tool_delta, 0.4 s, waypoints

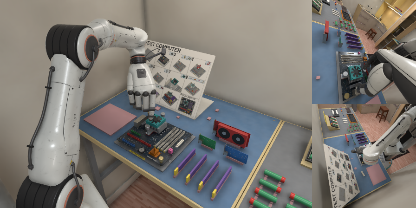R -50 559 786, 0 100 -1, 17 -1 -98, 40, tips 21 24 177, 21 109 178, 9 62 105, -14 57 94, -30 55 85. Base. Camera 667, -2 56 83, 100 4 0

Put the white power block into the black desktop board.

R476415500501501444500t500500500i500500500m500500500r500500500l500500500 B500500500
